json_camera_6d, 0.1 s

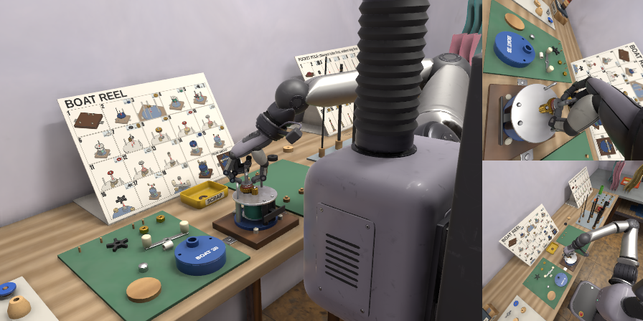R 11 48 852, 5 94 35, -100 2 8, 10, tips 14 23 90, 15 54 92, 6 37 57, -9 34 50. Base. Camera 429, -5 -94 -35
{"arm": {"position": [0.011, 0.048, 0.852], "rotation": [-0.062, 0.348, -0.935, -0.997, 0.024, 0.075], "gripper": 0.010, "thumb": [0.014, 0.023, 0.090], "index": [0.015, 0.054, 0.092], "middle": [0.006, 0.037, 0.057], "ring": [-0.009, 0.034, 0.050]}, "base": [0.000, 0.000, 0.000]}

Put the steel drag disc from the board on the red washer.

{"arm": {"position": [0.012, 0.050, 0.852], "rotation": [-0.062, 0.348, -0.935, -0.997, 0.026, 0.076], "gripper": 0.010, "thumb": [0.014, 0.022, 0.090], "index": [0.015, 0.055, 0.092], "middle": [0.006, 0.037, 0.056], "ring": [-0.009, 0.034, 0.050]}, "base": [0.000, 0.000, 0.000]}
